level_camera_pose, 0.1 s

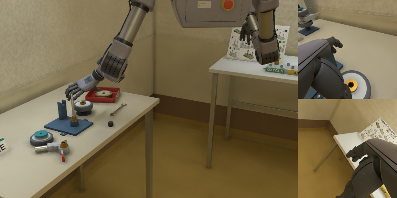R 548 412 1923, 0 100 0, -5 0 100, 96, tips 15 -12 123, 26 105 124, 5 106 125, -16 106 122, -40 102 103. L -340 628 1647, -22 88 41, 88 0 47, 96, tips 15 37 107, 29 -132 104, 5 -132 106, -19 -131 103, -44 -121 86. Base. Camera 737, 0 37 93, 100 0 0
R637603731500600500495500600096t500500500i500500500m500500500r500500500l500500500 L415657662478588541588500547096t500500500i500500500m500500500r500500500l500500500 B500500500

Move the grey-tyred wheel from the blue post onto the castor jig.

L415658662t500501499i500501501m500501501r500501501l499499498
